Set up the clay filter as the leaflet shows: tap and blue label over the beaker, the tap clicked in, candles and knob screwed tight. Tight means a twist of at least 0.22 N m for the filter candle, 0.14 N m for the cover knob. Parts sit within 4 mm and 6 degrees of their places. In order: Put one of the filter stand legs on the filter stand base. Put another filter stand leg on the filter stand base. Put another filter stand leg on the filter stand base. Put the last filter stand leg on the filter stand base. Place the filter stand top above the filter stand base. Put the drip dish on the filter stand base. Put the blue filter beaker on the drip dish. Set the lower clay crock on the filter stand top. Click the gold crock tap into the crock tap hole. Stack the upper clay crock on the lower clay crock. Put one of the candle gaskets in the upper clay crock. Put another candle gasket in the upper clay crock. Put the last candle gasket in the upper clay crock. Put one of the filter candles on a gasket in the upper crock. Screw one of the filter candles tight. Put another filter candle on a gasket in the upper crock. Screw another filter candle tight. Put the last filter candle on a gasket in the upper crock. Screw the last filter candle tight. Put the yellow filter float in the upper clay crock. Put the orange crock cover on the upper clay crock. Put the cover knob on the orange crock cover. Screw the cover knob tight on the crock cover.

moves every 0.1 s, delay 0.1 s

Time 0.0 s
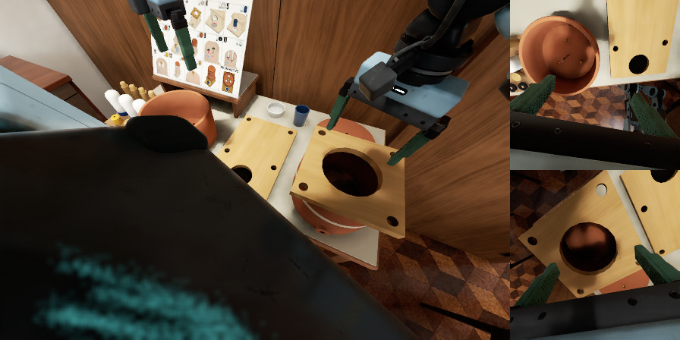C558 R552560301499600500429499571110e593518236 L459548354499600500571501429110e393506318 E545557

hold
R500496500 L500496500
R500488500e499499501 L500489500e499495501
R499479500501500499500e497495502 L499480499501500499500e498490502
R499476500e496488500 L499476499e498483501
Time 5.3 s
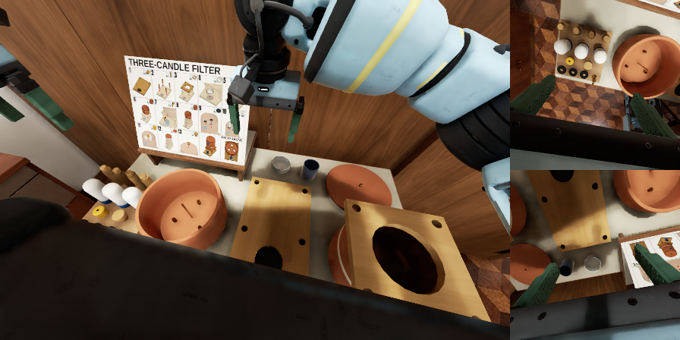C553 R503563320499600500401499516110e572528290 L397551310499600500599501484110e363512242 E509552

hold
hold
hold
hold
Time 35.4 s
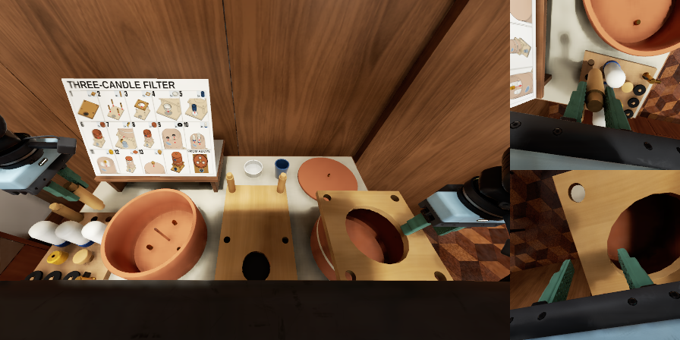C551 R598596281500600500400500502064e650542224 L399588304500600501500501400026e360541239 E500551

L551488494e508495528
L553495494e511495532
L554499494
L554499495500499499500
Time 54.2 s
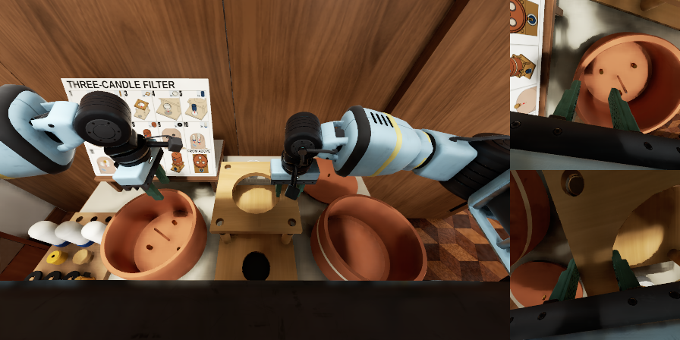C551 R528609312500600500400500501045e602555292 L442597310500600500503500400042e376538270 E500551

R501511498500500502500
R500511499
R500510499500499502500
R500508499
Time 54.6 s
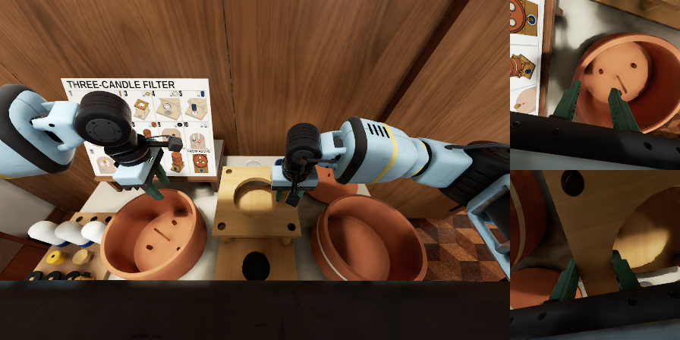C551 R528614312499600500400499501045e603558291 L442597310500600500503500400042e376538270 E500551

R500506500
hold
hold
R500502499500500500517 L512501501500499499540
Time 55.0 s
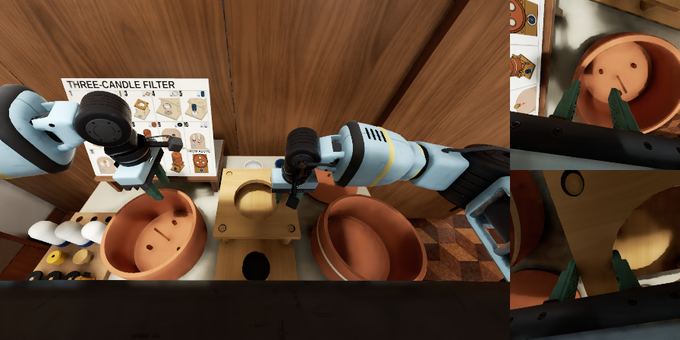C551 R528616312499600500400499501045e603559290 L442597310500600500503500400042e376538270 E500551

L526502503500498499540
R500501500 L538503505500498499540
R500498500 L546504506500497498533e531499530
R501491500 L549505509500497497500e535499530
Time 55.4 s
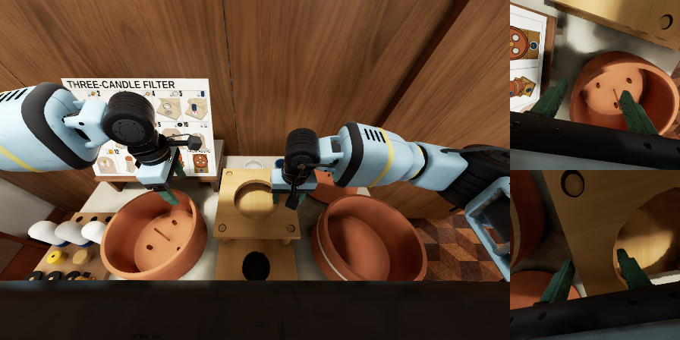C551 R528617312499600500400499501062e603559290 L455598311502600500506500400083e382538277 E500551

R504482500 L550505512501497497500e538501529
R513475500 L549505517501496498500
R524473498 L546505522500496498500
R536475497500499500500 L542504528500496497500
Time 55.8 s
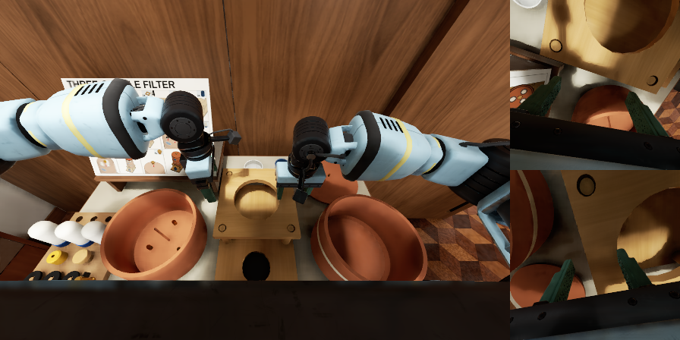C551 R532608311499600500400499501062e606556290 L477600318505600501511500401094e399539290 E500551

R545481497 L538505533501496497500
R550486496499499499500 L533505539501496497500
R551489496499498499500 L528506543501496497500e536504511
R551491496 L522505547501497497500
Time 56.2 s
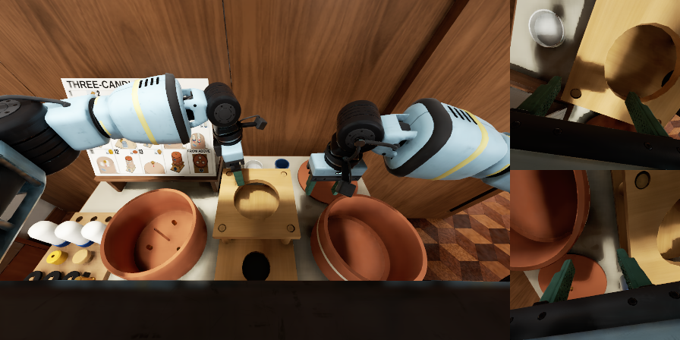C551 R552600310499600500400499499062e621551280 L493602333509600501518499402094e417542298 E500551

R549493496500499499500e531491466 L517504549502497497500
R539495497e523492472 L513506547502497498500
R529496498 L511508544501497498500
R517498499 L507517536501497498500
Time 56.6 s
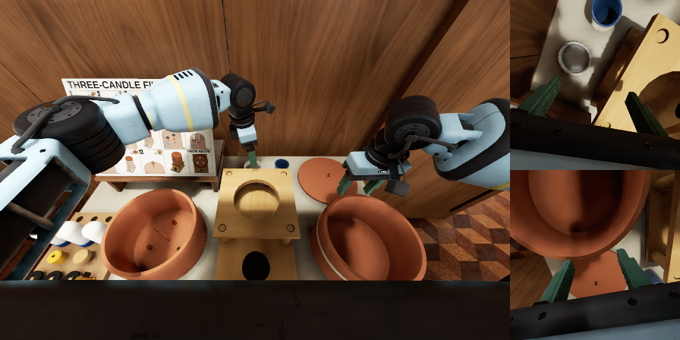C551 R571597308500600500400500497062e634547266 L501605353512599502522499402094e434545301 E500551

L504528527
R500500500500499500500 L501538516
L500545507
L498542502
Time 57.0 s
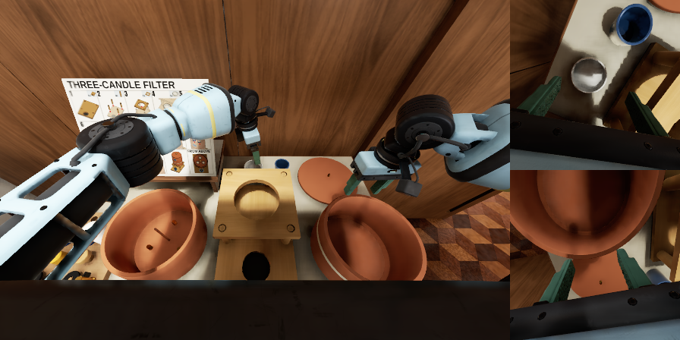C551 R574597308500600500400500497062e637547262 L503619363514599502524499403094e448552301 E500551

L499532501
L499518501
L500507500
hold
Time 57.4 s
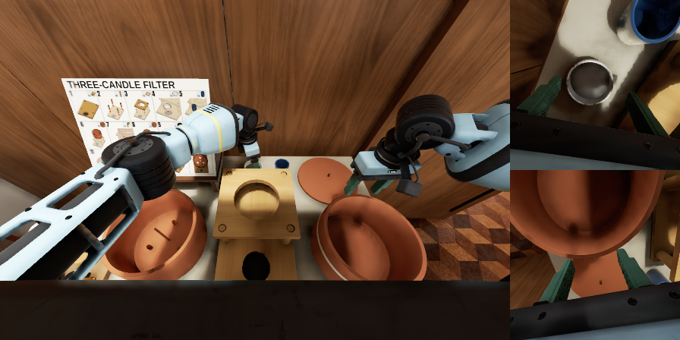C551 R574597308500600500400500497062e637547262 L503630363514599503524500403094e453560299 E500551

hold
L499504502
L499509504
L500515504
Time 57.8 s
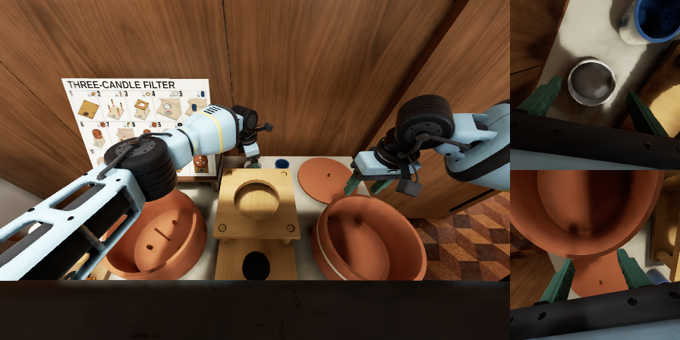C551 R574597308500600500400500497062e637547262 L502632364514599503524500403094e453561299 E500551

L500518503
L500516501
L500512501501499500500
L500506501
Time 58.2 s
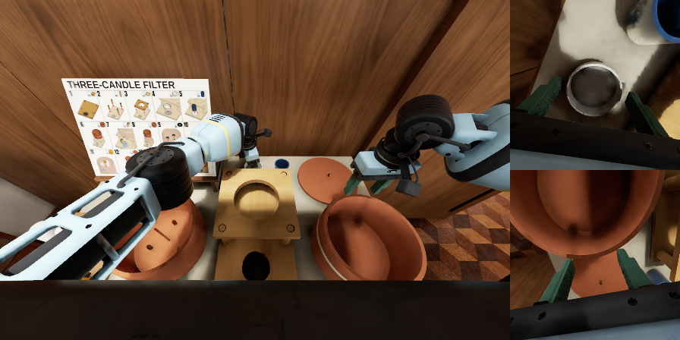C551 R574597308500600500400500497062e637547262 L503639364514599503524500403094e461564296 E500551

hold
L500501500
L500501500500500500473
hold
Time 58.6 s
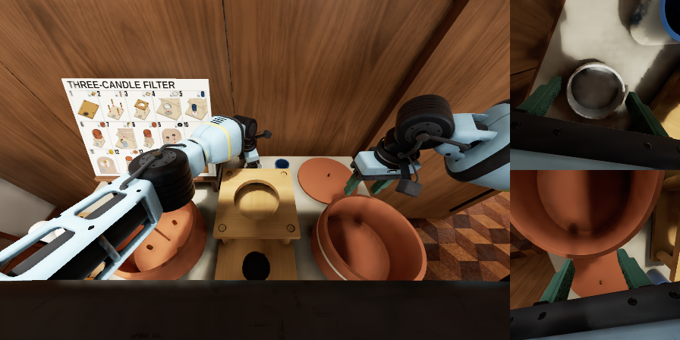C551 R574597308500600500400500497062e637547262 L503640364514599504525500403086e462565296 E500551

hold
hold
L501499500
L504495500
L509490500
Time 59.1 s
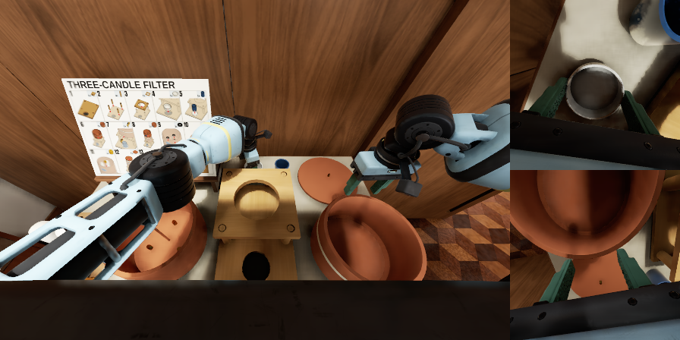C551 R574597308500600500400500497062e637547262 L503640364514599504525500403078e462565296 E500551

L513483500
L515476501
L512465501
L506457499e480475511
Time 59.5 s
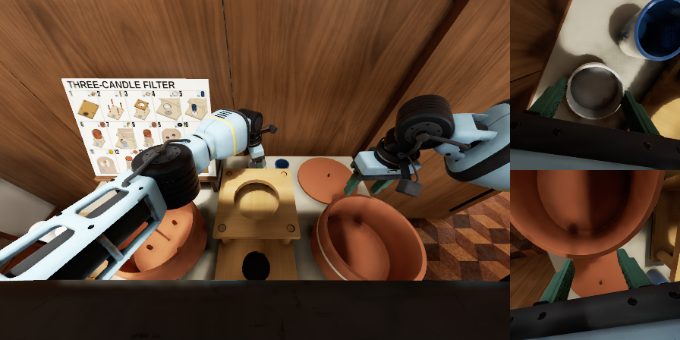C551 R574597308500600500400500497062e637547262 L508632365514599504525500403078e466562295 E500551

L500452495499499500500
L499452489499497500500
L499456482499494500500
L499463473499491500500
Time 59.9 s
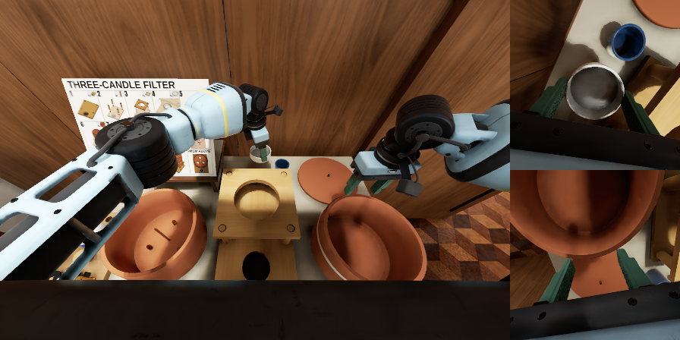C551 R574597308500600500400500497062e637547262 L509610362513599505528501404078e450548301 E500551

L498476464499488500500e462482503
L497488457499486500500e464486501
L497496451498484500500e469491499
L497499448498483500500e474493498
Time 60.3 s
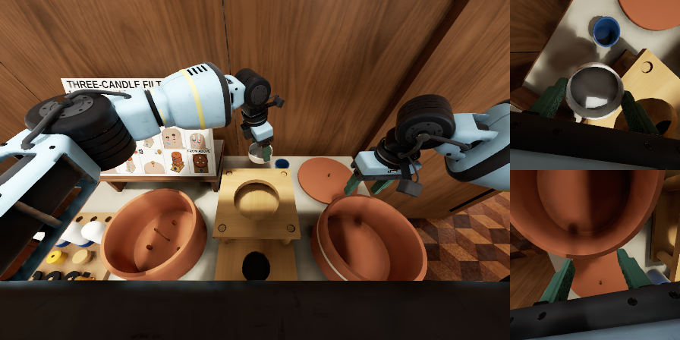C551 R574597308500600500400500497062e637547262 L509601348512599507543501410078e438542302 E500551

L498500448498483501500
L498502447498482501500
L497501447499482500500
L496501447499482500500e491494498
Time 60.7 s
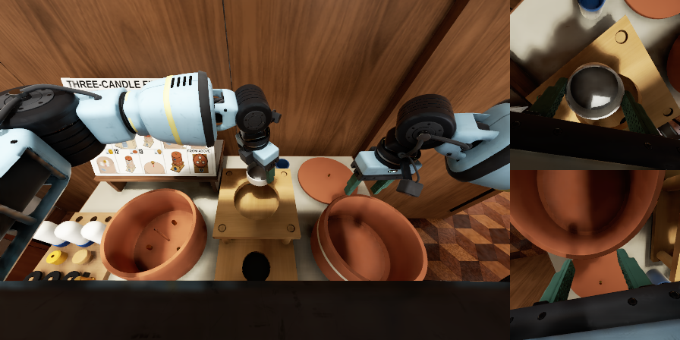C551 R574597308500600500400500497062e637547262 L507600322509599509568501427078e427539300 E500551

L497500447498482501500e497494499
L498500447498482501500e502496500
L498501448498482500500e504499501
L498501448498483500500e510498501
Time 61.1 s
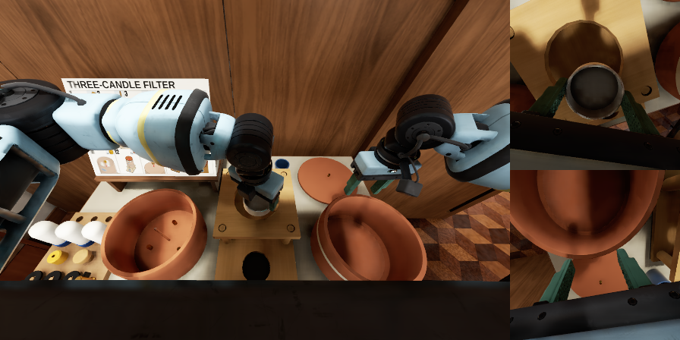C551 R574597308500600500400500497062e637547262 L506600302506599510584500445078e426537300 E500551

L498501447498483500500
L497501448499483501500
L497509456499485501500
L499518467499488500500
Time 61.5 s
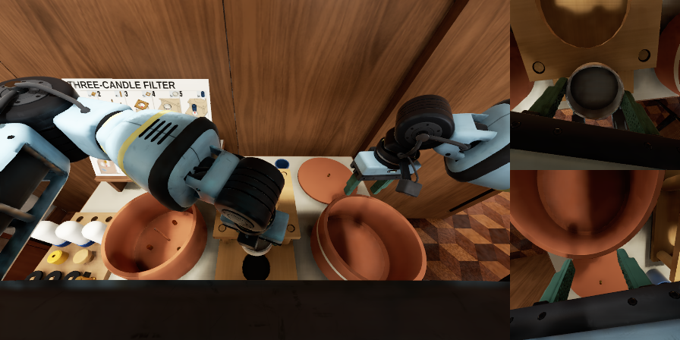C551 R574597308500600500400500497062e637547262 L505601279503599511595500469078e432537301 E500551

L499529481499493500500
L500538494501497500500e508522501
L500541502502499499500e504522500
L500539505502500499500e502522499
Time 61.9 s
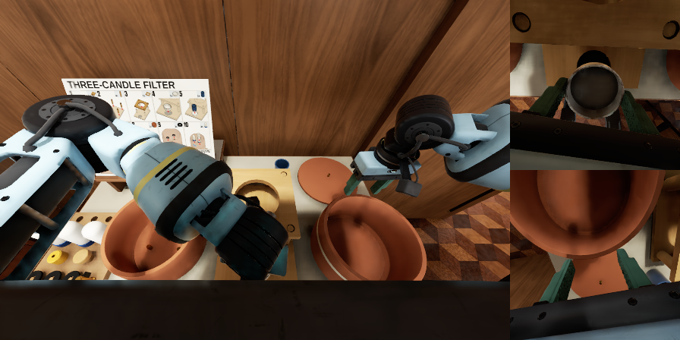C551 R574597308500600500400500497062e637547262 L504613270502599511598500481078e438545302 E500551

L500533505502500500500e501518499
L501525504502500500500
L500513503
L500504501
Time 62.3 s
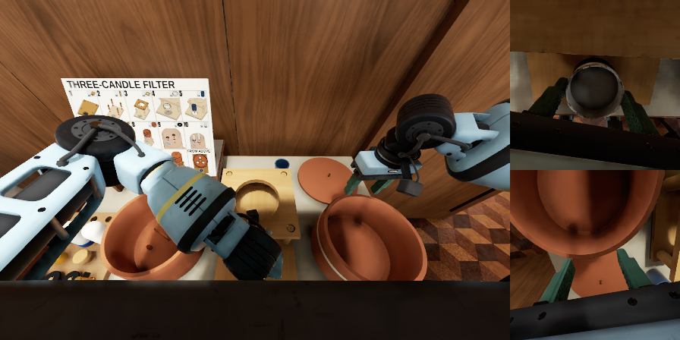C551 R574597308500600500400500497062e637547262 L504628272502599514598501481078e439553301 E500551

hold
hold
L498505500
L497511500
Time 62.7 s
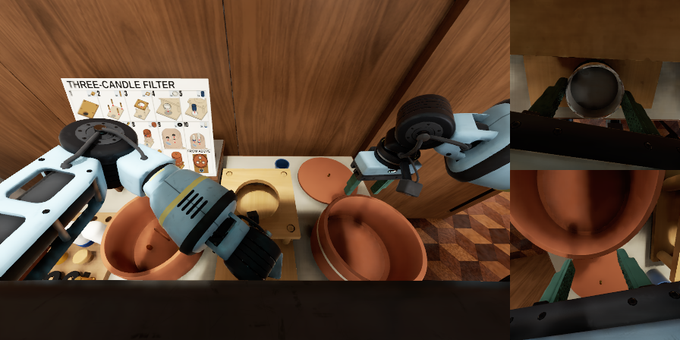C551 R574597308500600500400500497062e637547262 L504629272502599515598500481078e439554301 E500551

L497515500
L497517500501500500500
L497517500
L498516500
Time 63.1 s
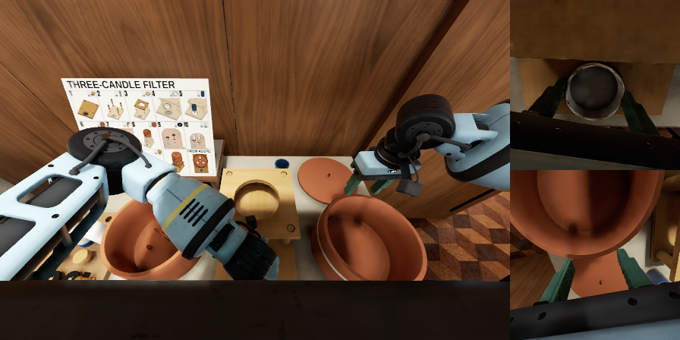C551 R574597308500600500400500497062e637547263 L503636272502599516598501481078e438558300 E500551

L498516501
L497515501
hold
hold
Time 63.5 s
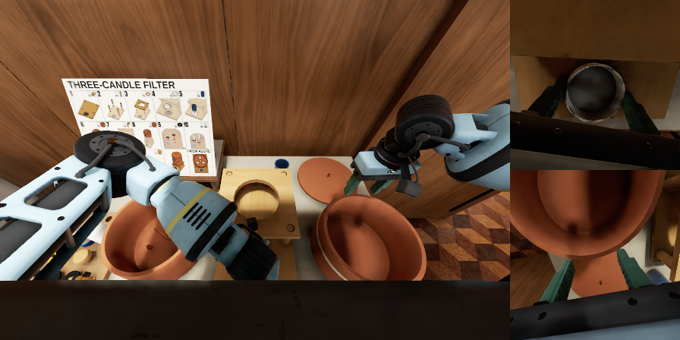C551 R574597308500600500400500497062e637547263 L503637272501599516598502481079e439559300 E500551

L497508500
L497502500e494498501
L498492501e495492501
L500483501e497488502
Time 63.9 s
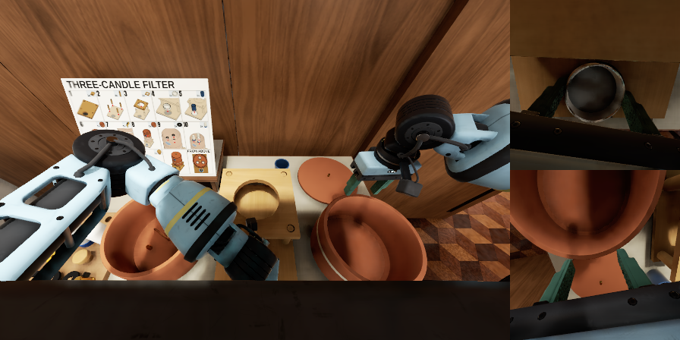C551 R574597308500600500400500497062e637547262 L503637272502599515598501481079e439559300 E500551

L502479501e501487502
L504483500e503490502
L503491500e502494501
L501497500
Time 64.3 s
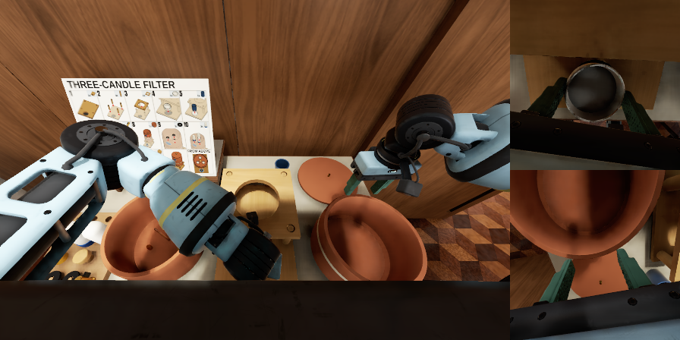C551 R574597308500600500400500497062e637547262 L504629272502599515598501481079e439554301 E500551

hold
hold
L505502500501500498500
L511504500502500495500
L517505500503500493500
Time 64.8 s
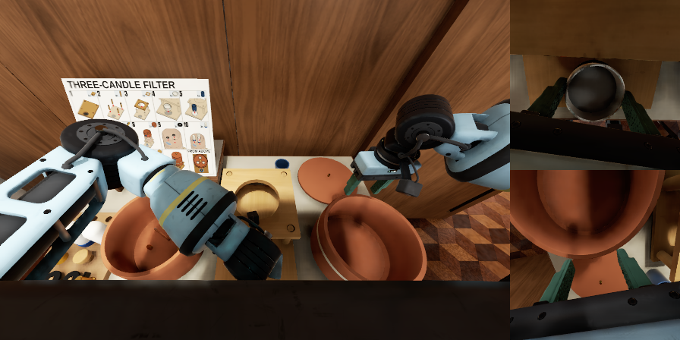C551 R574597308500600500400500497062e637547262 L505629272503599516598500481079e439554301 E500551

L520506500503500492500
L519507500503500492500
L515507500503500493500
L509508500502500495500e504506499
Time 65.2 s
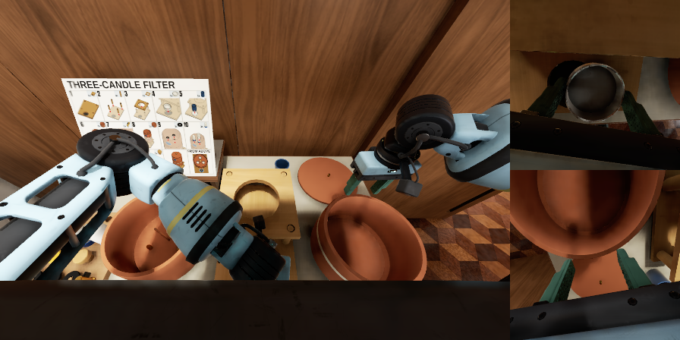C551 R574597308500600500400500497062e637547262 L513632272514597520598490481079e442559300 E500551

L505508500
L502507500
L501505500500500500515
hold
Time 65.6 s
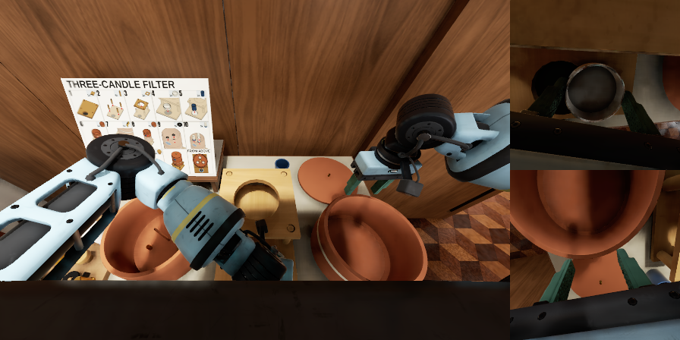C551 R574597308500600500400500497062e637547262 L516635272519596522597486481079e443561299 E500551

hold
hold
hold
L499500500499500502500
L499498500497500505500
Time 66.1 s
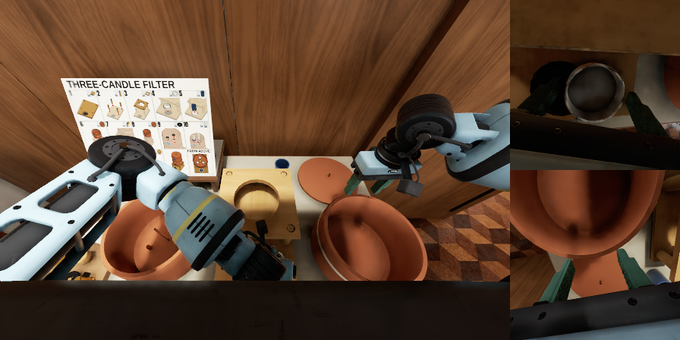C551 R574597308500600500400500497062e637547262 L516636272518596522597486481094e443561299 E500551

L500497500496500507500
L501496500496500509500
L500497500496500508500
L500498501496500506500
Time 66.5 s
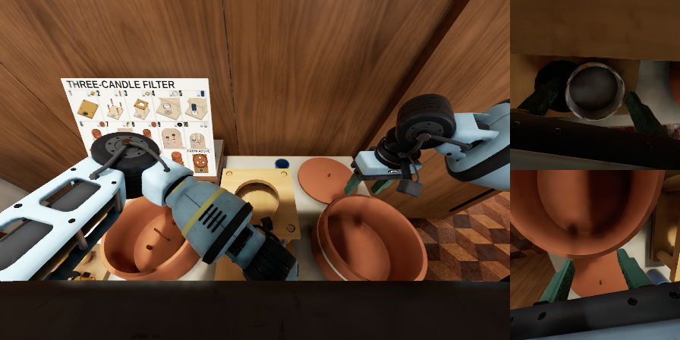C551 R574597308500600500400500497062e637547262 L516635272509598517598495481094e447559300 E500551

hold
hold
hold
L500500499500500500473
hold
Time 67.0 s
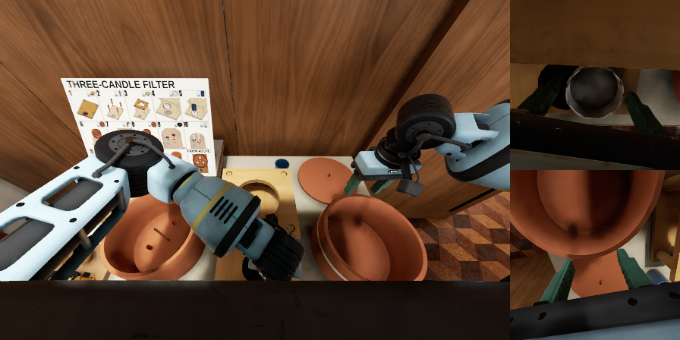C551 R574597308500600500400500497062e637547262 L516634272503599513598499481094e449559300 E500551

L500500500
hold
hold
hold
L499498500
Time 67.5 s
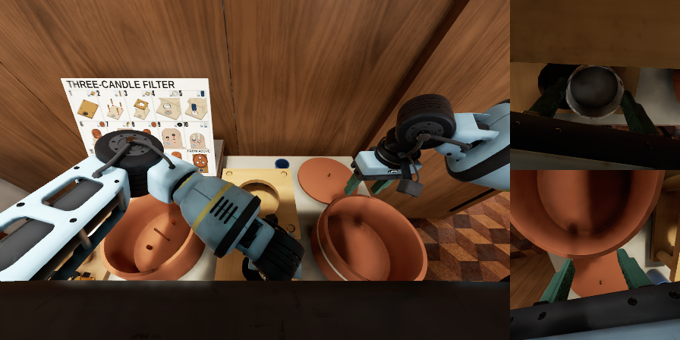C551 R574597308500600500400500497062e637547262 L516634272503599513598499481077e449559300 E500551

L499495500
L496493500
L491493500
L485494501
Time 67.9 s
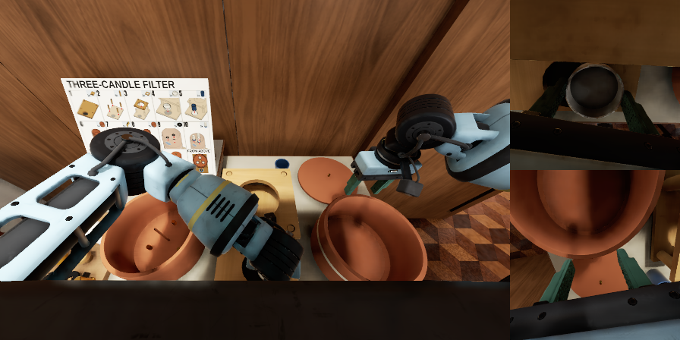C551 R574597308500600500400500497062e637547262 L514632272503599513598499481077e447558300 E500551

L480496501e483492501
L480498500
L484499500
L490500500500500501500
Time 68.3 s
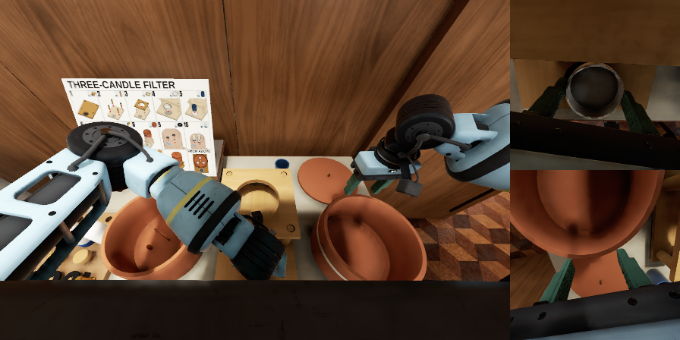C551 R574597308500600500400500497062e637547262 L506631273504599513598499481078e439555301 E500551

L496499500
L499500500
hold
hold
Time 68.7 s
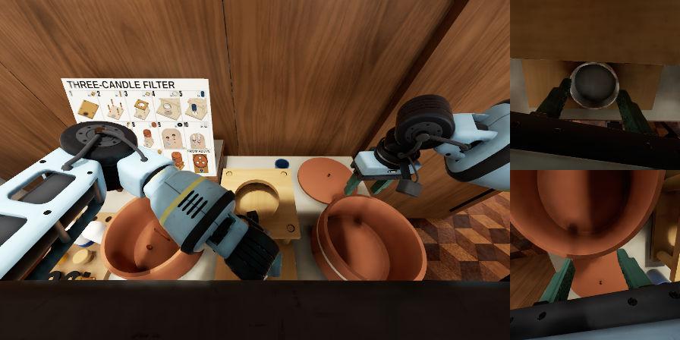C551 R574597308500600500400500497062e637547262 L504630272503599514598500481067e438555301 E500551

hold
L500503500
L500507499
L500509499
L500509499
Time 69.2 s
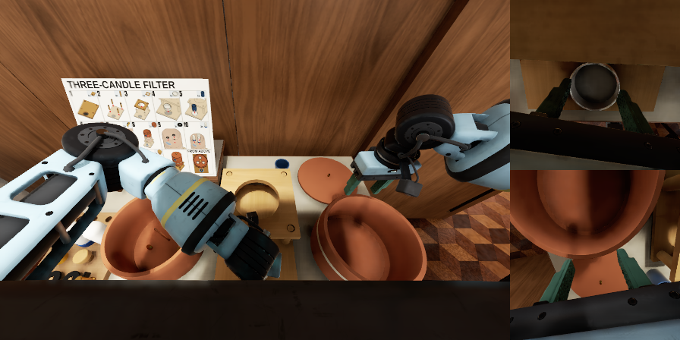C551 R574597308500600500400500497062e637547262 L504632272503599514598500481067e438556301 E500551

L499508500
L500506500
L500505500
L500504500
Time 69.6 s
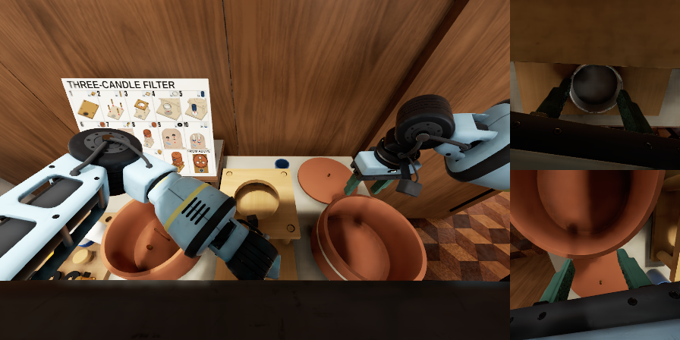C551 R574597308500600500400500497062e637547262 L504635272503599514598500481067e438558300 E500551

hold
hold
R492503509500500500510 L499492500
R483506519 L498480501
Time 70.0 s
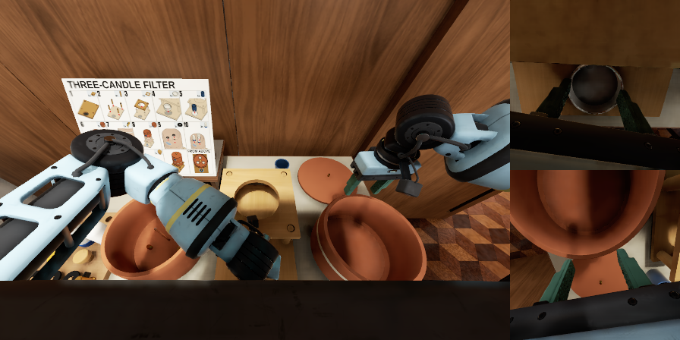C551 R574597308500600500400500497062e637547262 L504636272502599514598500481067e438559300 E500551

R474509529500501500500 L494466505e490475503
R468511535 L489457507499500500500e483466503
R465512538 L484454509
R465513539501501500500 L479457512499501500500
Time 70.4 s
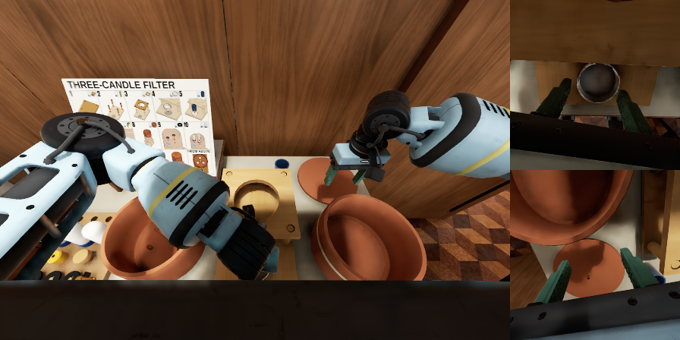C551 R562601322500600500400500498072e623550279 L501619274503599513598500481067e431545301 E500551

R464512539 L471465517498501501500
R464513539501501500500 L464475521497501501500
R465516539 L459484525497501501500
R467519537501501500500 L456489527497501501500e446489476
